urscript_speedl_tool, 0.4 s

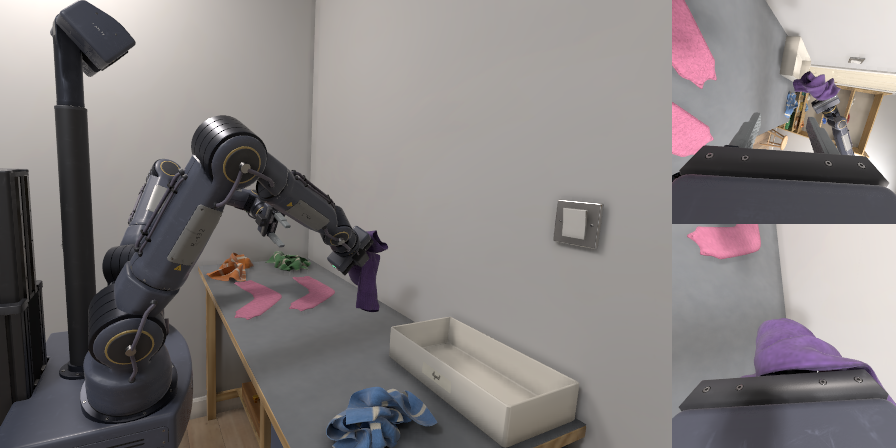R 76 252 994, 34 58 74, 62 -73 28, 4. L -167 226 1262, 60 42 -68, 28 -91 -31, 66. Base. Camera 1231, 1 14 99, 100 -4 0

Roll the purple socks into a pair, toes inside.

speedl(in_tool([0.003, -0.014, 0.001, 0.07, -0.07, -0.67]), a=5) # right
rq_move(255) # right
speedl(in_tool([0.000, 0.000, 0.000, 0.00, 0.00, 0.00]), a=5) # left
rq_move(103) # left
set_base([0.000, 0.000, 0.000])
